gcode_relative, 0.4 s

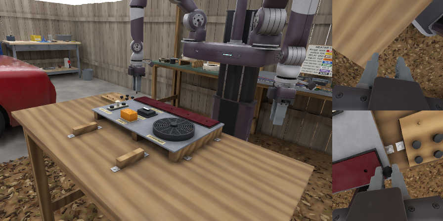R 308 -364 108, 0 0 -100, -13 -99 0, 18. L 247 344 133, 0 0 -100, -85 -53 0, 35. Base. Camera 1048 529 413, -70 -63 -35, -68 73 5

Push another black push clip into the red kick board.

T1 G91 G1 X-2.9 Y50.7 Z-5.8 A-0.1 B-0.3 C-6.5 S0.2
T2 G91 G1 X0.3 Y0.9 Z-0.4
